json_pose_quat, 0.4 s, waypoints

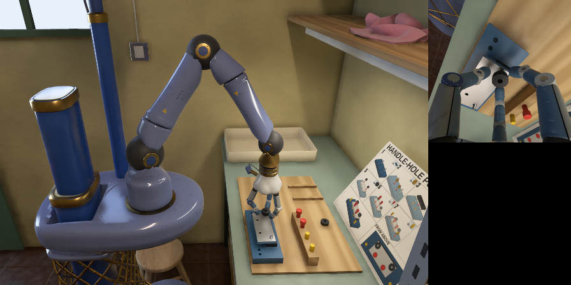R 434 -9 76, 0 0 -100, 100 6 0, 36, tips 0 -25 147, 22 13 147, -23 13 147. Base. Camera 229 -823 744, 4 89 -45, 100 -5 -1
{"arm": {"position": [0.434, -0.009, 0.076], "rotation": [0.001, 0.686, 0.728, 0.001], "gripper": 0.036, "thumb": [0.000, -0.025, 0.147], "index": [0.022, 0.013, 0.147], "middle": [-0.023, 0.013, 0.147]}, "base": [0.000, 0.000, 0.000]}

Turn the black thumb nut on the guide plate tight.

{"arm": {"rotation": [0.001, 0.278, 0.961, 0.001], "gripper": 0.035, "index": [0.023, 0.013, 0.147], "middle": [-0.023, 0.014, 0.147]}}
